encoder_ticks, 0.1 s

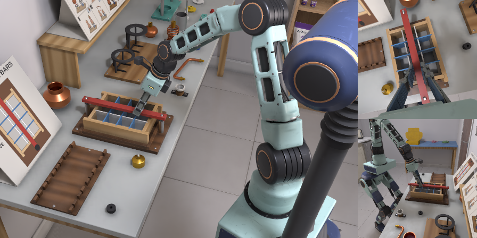R joints 36 30 25 108 0 26 -37, 580 -87 866, 36 13 -93, 36 -93 1, 21. Torso joints 277. Base. Camera -145 747 1807, 41 -62 -67, -80 -60 6
2453,2393,2337,3276,2052,2340,1631,21,277,0,0,2048

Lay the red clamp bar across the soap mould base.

2453,2394,2337,3277,2052,2338,1632,0,277,0,0,2048
